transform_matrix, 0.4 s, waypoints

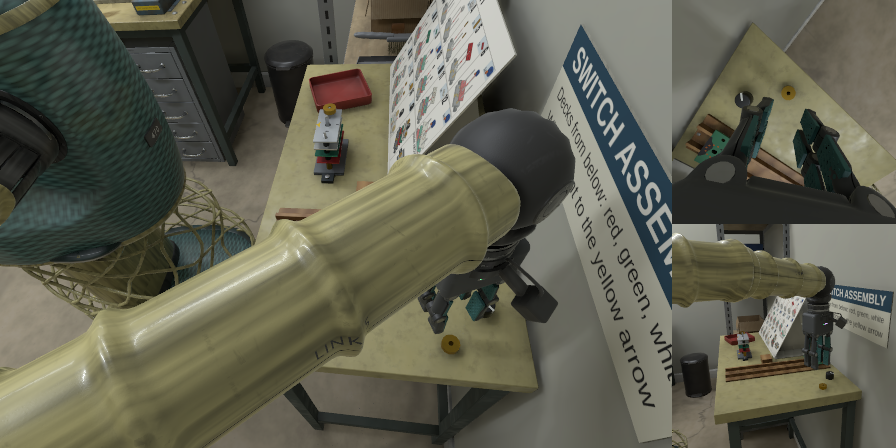R 735 -351 89, 0 0 -100, -93 -36 0, 39. Camera 642 -550 521, -11 59 -80, 99 7 -8
matrix: 0.361 -0.932 -0.003 0.735 -0.932 -0.361 0.001 -0.351 -0.002 0.002 -1.000 0.089; gripper: 0.039

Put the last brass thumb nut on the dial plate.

matrix: 0.457 -0.889 -0.001 0.751 -0.889 -0.457 0.001 -0.390 -0.001 0.000 -1.000 0.055
